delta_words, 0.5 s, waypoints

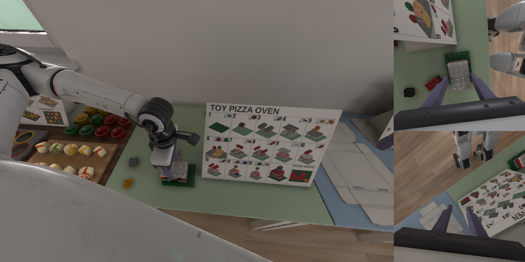R 396 215 129, 0 100 0, -68 0 74, 44. L -88 458 214, 0 100 0, -8 0 -100, 71. Base. Head 20 50. Camera 534, 0 77 64, 100 0 0

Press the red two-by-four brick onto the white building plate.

R right 0 tipaway 0 L left 7 up 18 away 61 ccw 13 open 17 B500500500
